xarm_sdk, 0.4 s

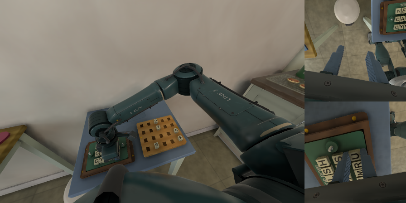R 328 67 43, -1 0 -100, -100 -1 1, 21. L 341 335 283, 0 1 -100, -32 -95 -1, 44. Base. Camera 110 -24 497, 72 -22 -65, -29 -96 0
right.set_servo_cartesian([328.1, 66.8, 42.8, 179.5, -0.2, -89.5])
right.set_gripper_position(160)
left.set_servo_cartesian([341.4, 335.3, 283.4, -179.6, -0.1, -18.8])
left.set_gripper_position(338)
base.move(0.0, 0.0, 0.0)

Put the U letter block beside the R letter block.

right.set_servo_cartesian([327.9, 66.6, 41.0, 179.5, -0.2, -89.5])
right.set_gripper_position(276)
left.set_servo_cartesian([341.2, 335.0, 283.2, -179.6, -0.1, -18.8])
base.move(-0.1, 0.0, 0.0)
